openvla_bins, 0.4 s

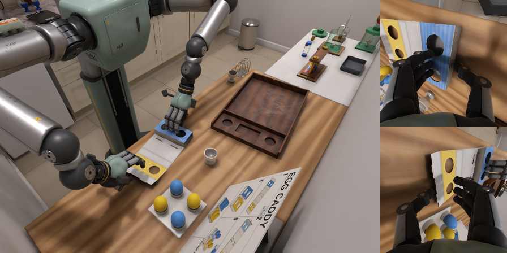R -190 147 741, 31 17 94, 40 -92 3, 39, tips 0 -29 145, 23 28 147, 0 28 146, -23 28 146. L -56 0 917, -25 90 35, 44 -21 87, 40, tips 0 30 145, 23 -28 147, 0 -28 147, -23 -28 146. Base. Camera 1579, 0 -69 -72

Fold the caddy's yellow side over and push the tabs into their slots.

128 133 131 158 141 116 79 128 128 128 128 128 128 128 128 128 128 128 128 128 128 128 128 128 128 75 128 128 128 128 128 128 128 128 128 128 128 128 128 128 128
